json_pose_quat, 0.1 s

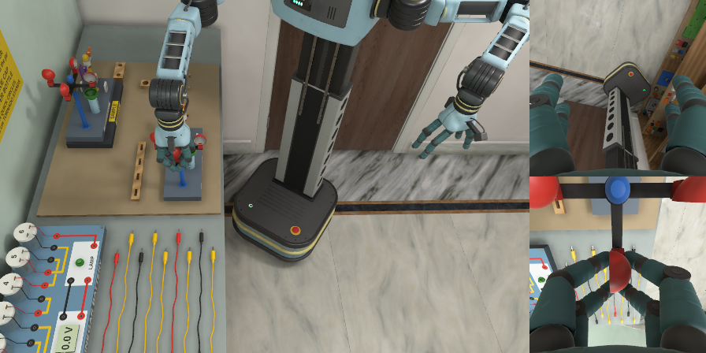R 634 -96 238, 4 7 -100, -58 82 3, 8, tips 18 -12 130, 19 12 131, -19 4 131, -19 -7 130. L 252 470 324, 0 -1 -100, 77 -64 0, 112, tips 19 66 131, 19 -66 131, -19 -66 131, -19 66 131. Base. Camera 1180 408 1139, -56 -26 -79, -51 85 8
{"right": {"position": [0.634, -0.096, 0.238], "rotation": [0.030, -0.301, 0.953, 0.025], "gripper": 0.008, "thumb": [0.018, -0.012, 0.130], "index": [0.019, 0.012, 0.131], "middle": [-0.019, 0.004, 0.131], "ring": [-0.019, -0.007, 0.130]}, "left": {"position": [0.252, 0.470, 0.324], "rotation": [0.002, 0.907, 0.422, -0.001], "gripper": 0.112, "thumb": [0.019, 0.066, 0.131], "index": [0.019, -0.066, 0.131], "middle": [-0.019, -0.066, 0.131], "ring": [-0.019, 0.066, 0.131]}, "base": [0.000, 0.000, 0.000]}

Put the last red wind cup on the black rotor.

{"right": {"position": [0.633, -0.097, 0.235], "gripper": 0.000, "thumb": [0.018, 0.000, 0.125], "index": [0.019, -0.009, 0.120], "middle": [-0.019, -0.018, 0.117], "ring": [-0.019, 0.013, 0.118]}}
